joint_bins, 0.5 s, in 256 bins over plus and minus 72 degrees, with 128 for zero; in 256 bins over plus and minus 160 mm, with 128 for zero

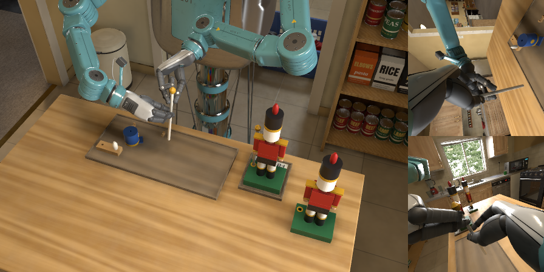R joints 69 19 -85 63 138 -53 -19, 447 45 1105, -64 51 -57, 61 79 2, 2, tips 15 34 125, 16 58 126, 7 44 65. L joints 76 27 -103 131 0 -89 38, 431 47 1144, 71 32 -62, -51 85 -15, 0, tips 15 -35 124, 16 -54 126, 7 -44 64. Torso joints 481. Base. Camera 1231 488 1972, -62 -27 -73, -39 92 -1

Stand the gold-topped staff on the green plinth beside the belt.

128 128 128 128 128 128 128 44 128 123 128 128 134 128 128 128 132 128 128 128 128 128 128 128 0 128 128 128 128 128 128 128 128 128 128 128 128 128
